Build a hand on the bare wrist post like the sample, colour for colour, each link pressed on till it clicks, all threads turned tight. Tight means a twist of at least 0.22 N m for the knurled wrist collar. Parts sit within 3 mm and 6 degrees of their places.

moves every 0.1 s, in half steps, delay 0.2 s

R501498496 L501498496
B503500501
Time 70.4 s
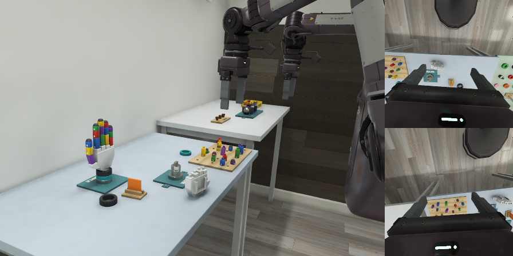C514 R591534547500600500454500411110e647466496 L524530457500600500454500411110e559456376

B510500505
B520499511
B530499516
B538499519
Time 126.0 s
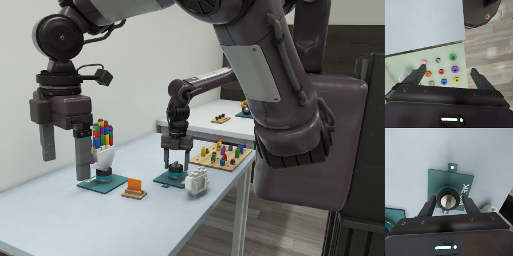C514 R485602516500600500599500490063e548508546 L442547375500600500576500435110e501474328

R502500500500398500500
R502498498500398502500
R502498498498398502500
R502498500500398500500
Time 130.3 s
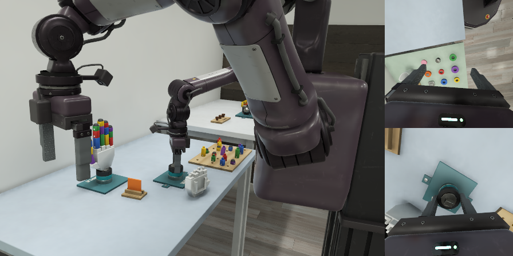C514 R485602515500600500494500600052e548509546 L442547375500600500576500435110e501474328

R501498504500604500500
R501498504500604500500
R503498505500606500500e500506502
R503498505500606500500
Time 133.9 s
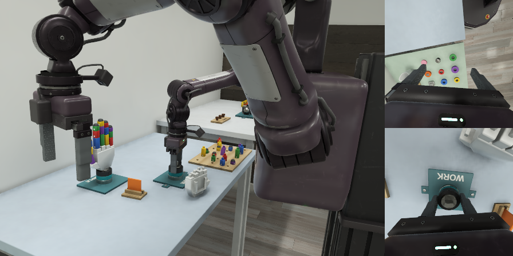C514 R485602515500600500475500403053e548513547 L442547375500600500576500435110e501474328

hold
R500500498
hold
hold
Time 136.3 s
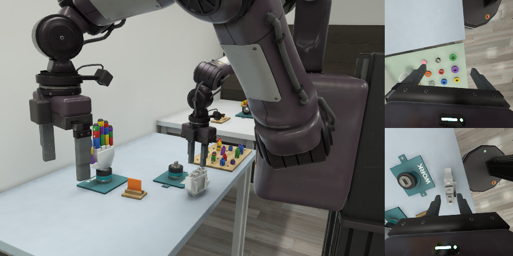C514 R503585487500600500576500435040e548495542 L442547375500600500576500435110e501474328

R502502500
R502522498
R501544496
R500560498
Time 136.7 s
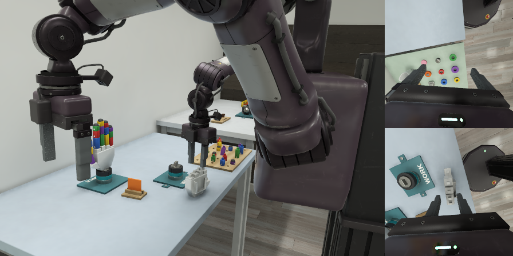C514 R503586487500600500576500435040e548495542 L442547375500600500576500435110e501474328

R502562500500500500460e472520498
R502546500
R502524498
hold
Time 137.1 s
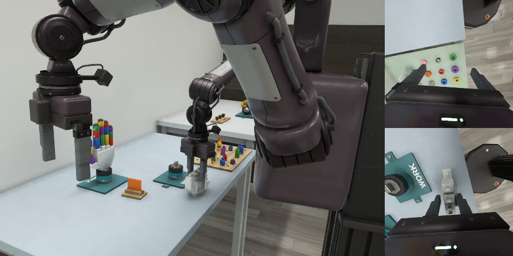C514 R503599487501600500576500435040e543500541 L442547375500600500576500435110e501474328

hold
R502500500
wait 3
R500482502
R496464507500498500500
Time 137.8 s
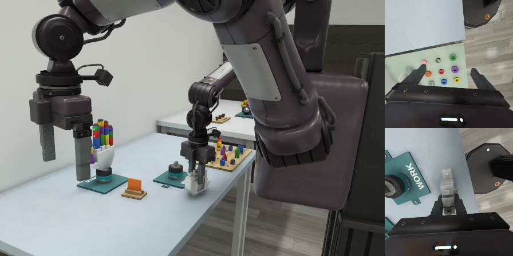C514 R503601486500600500576500435025e541501541 L442547375500600500576500435110e501474328

R488446524500490500500
R478438542500484500500
R469440555500482500500
R461444563500480500500e527484500
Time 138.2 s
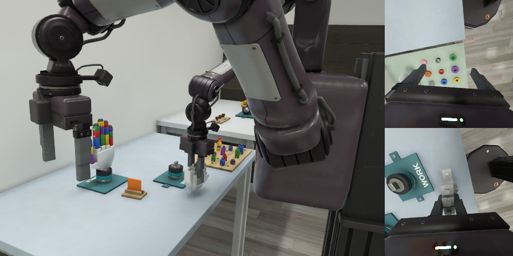C514 R501594489500600500578500438025e546499542 L442547375500600500576500435110e501474328

R458452568500480500500e519484498
R459460571500480500500e509490498
R462472567502484500500e498494498
R466486560502490500500e493494496
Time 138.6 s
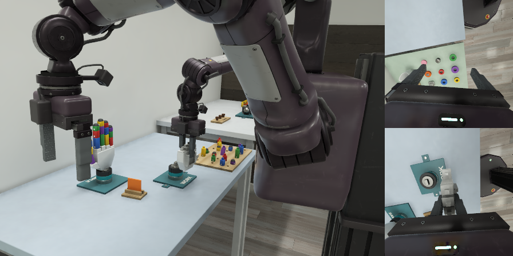C514 R493582502500600499586499450025e553496543 L442547375500600500576500435110e501474328

R476504542
R487516522
R496512507
hold
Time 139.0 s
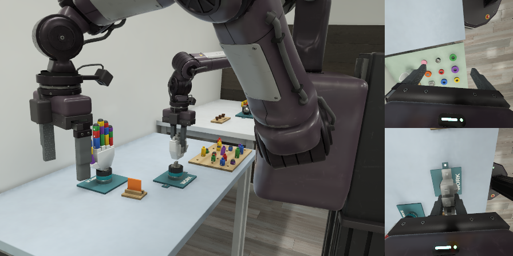C514 R485579515501600499590499457025e552495543 L442547375500600500576500435110e501474328

hold
R502498498
hold
R502498498500498500500
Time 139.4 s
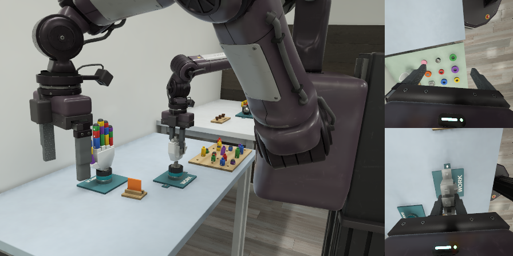C514 R485581516500600500590500457025e552496543 L442547375500600500576500435110e501474328

R500500498
R501502496
R501504496
R501504496
R500504498
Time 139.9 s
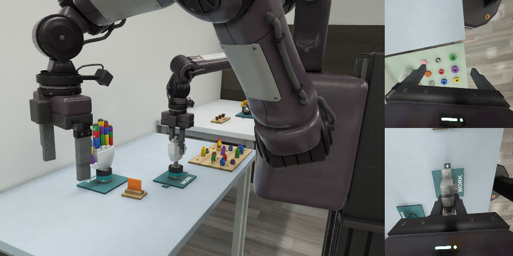C514 R484581516500600500591499458025e551496543 L442547375500600500576500435110e501474328

R502506498
R502508498
R502510498
R502506500
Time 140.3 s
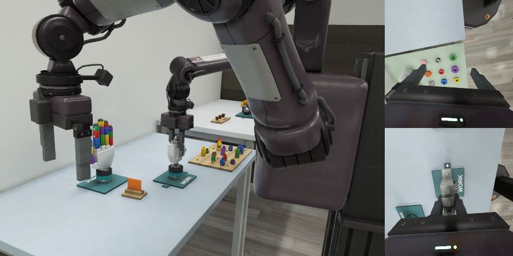C514 R484583516500600500591500458025e551497543 L442547375500600500576500435110e501474328

hold
hold
R502510500
R502520500
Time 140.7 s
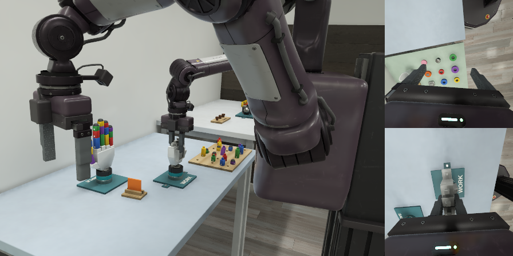C514 R484584515501600499591499458025e551497543 L442547375500600500576500435110e501474328

R502522500
R502524500
R502526500
hold
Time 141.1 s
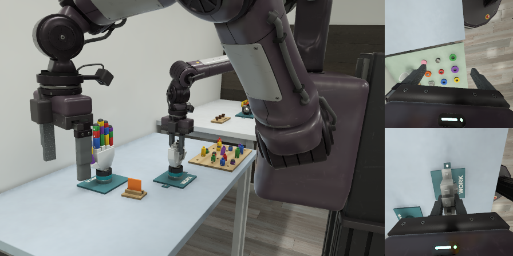C514 R484586515500600500591500458025e550498543 L442547374500600500576500435110e501474328

hold
hold
R502512502498502500513
R502502502
R502500502
